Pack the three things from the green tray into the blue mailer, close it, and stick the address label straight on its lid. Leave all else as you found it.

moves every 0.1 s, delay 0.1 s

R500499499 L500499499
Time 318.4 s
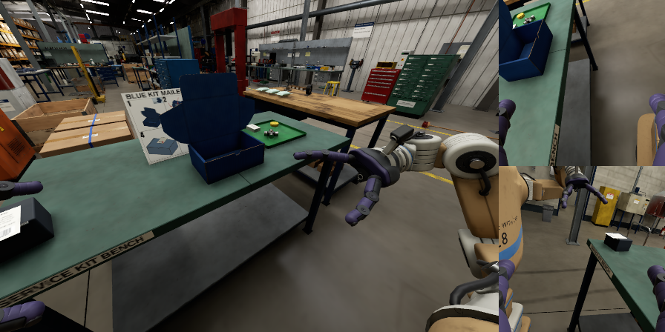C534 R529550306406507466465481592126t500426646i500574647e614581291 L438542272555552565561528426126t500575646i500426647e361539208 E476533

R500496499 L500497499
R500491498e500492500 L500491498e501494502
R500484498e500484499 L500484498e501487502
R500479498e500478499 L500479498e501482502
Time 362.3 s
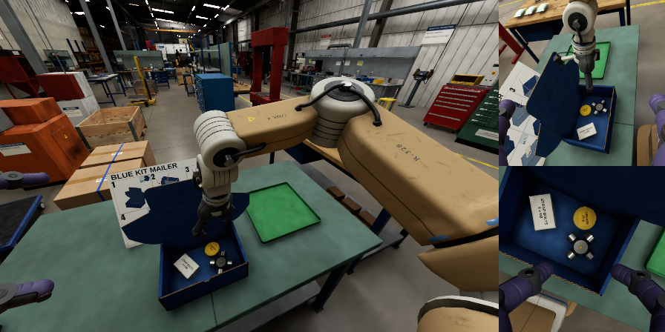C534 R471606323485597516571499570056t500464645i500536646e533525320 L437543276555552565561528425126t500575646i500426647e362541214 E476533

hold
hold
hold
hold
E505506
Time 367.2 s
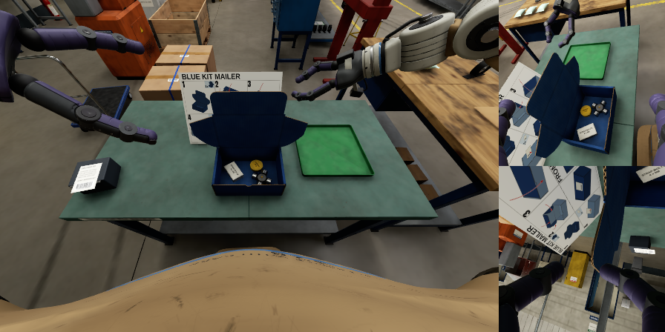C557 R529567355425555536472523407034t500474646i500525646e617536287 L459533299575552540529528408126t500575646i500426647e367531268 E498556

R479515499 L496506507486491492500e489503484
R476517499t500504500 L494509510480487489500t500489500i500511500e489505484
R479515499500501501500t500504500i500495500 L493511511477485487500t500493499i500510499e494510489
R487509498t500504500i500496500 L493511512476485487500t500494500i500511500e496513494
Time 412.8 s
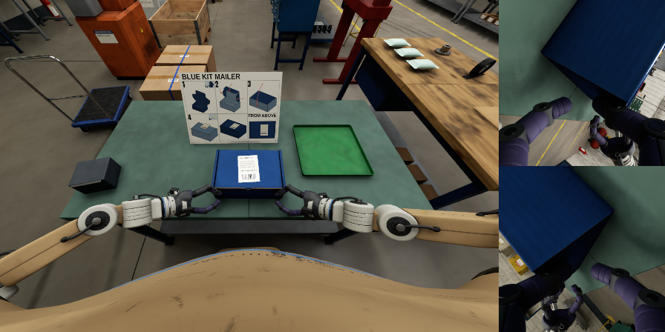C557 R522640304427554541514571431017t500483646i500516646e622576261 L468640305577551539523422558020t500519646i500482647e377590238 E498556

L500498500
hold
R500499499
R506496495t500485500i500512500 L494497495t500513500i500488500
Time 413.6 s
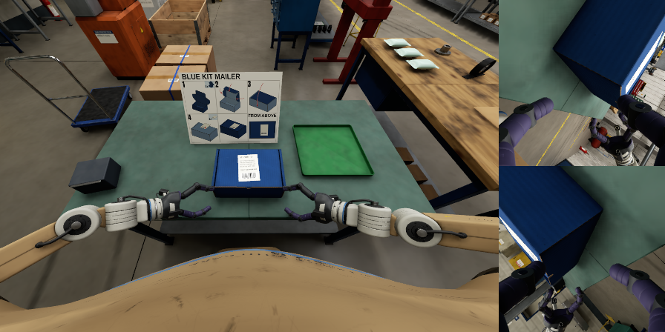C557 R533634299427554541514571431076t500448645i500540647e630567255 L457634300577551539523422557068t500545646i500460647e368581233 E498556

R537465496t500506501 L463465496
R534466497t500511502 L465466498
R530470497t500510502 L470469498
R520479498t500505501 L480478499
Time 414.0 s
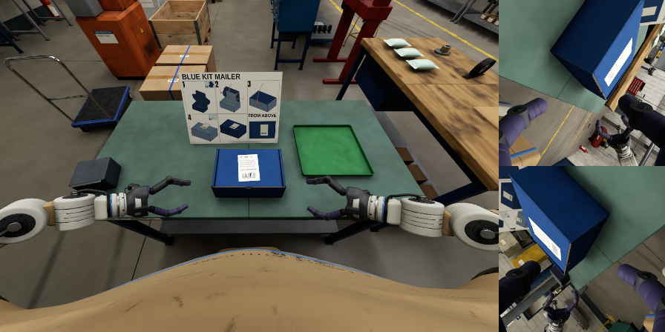C557 R547620298427554542514571431072t500454646i500543647e638549246 L443620299577551539523422558069t500544646i500458647e358561230 E498556

R510489499t500502500 L491489499
hold
hold
hold
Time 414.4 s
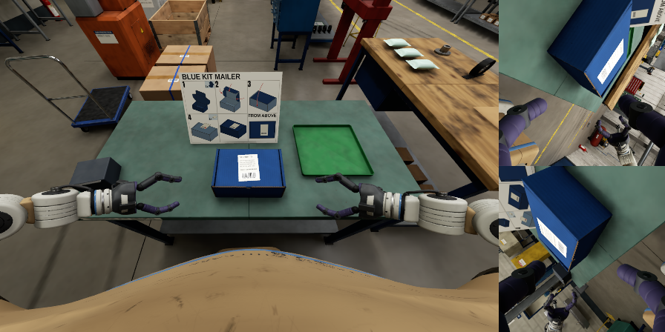C557 R550617298427554541514571431070t500457646i500543647e639546244 L440617299577551539523422558069t500544646i500458647e356558230 E498556

hold
hold
hold
hold
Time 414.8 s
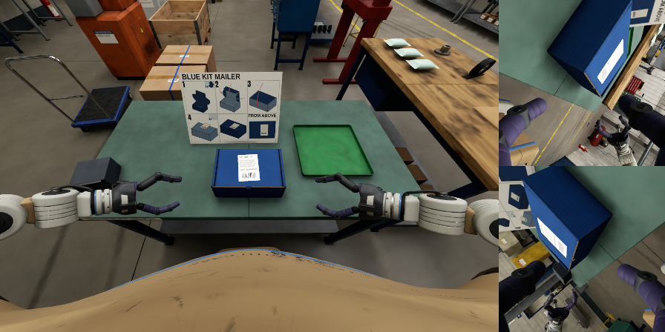C557 R550617298427554541514571431070t500457646i500543647e639546244 L441617299577551539523422558069t500544646i500458647e356558230 E498556

hold
hold
hold
hold
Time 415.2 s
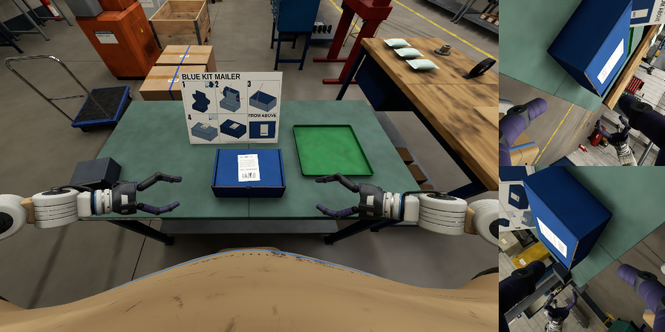C557 R550617298427554541514571431070t500457646i500543647e639546244 L441617299577551539523422558069t500544646i500458647e356558230 E498556

done
